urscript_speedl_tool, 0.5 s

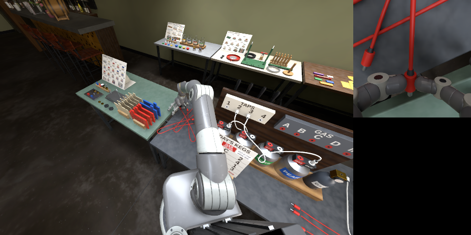R 36 848 812, -5 99 11, -91 0 -41, 10, tips 0 -20 159, 30 92 177, 0 13 160, -30 110 169. Base. Camera 1669, 0 77 64, 100 0 0

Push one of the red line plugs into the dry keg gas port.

speedl(in_tool([0.003, -0.001, 0.025, 0.00, 0.00, 0.00]), a=5)
rq_move(255)
set_thumb([0.000, 0.000, 0.000])
set_index([0.000, 0.000, 0.000])
set_middle([0.000, 0.000, 0.000])
set_ring([0.000, -0.017, 0.009])
set_base([0.000, 0.000, -0.002])
